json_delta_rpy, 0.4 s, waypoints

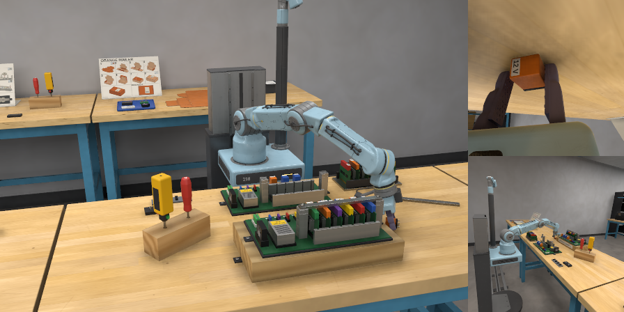R 770 264 16, 17 26 -95, -84 54 0, 40. Base. Camera 1901 -507 686, -92 22 -33, 24 97 -2

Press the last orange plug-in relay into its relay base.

{"arm": {"position": {"x": -0.5, "y": -0.2, "z": 0.3}, "rotation": {"roll": 0.0, "pitch": -0.1, "yaw": 0.0}, "grip": 0.00}}
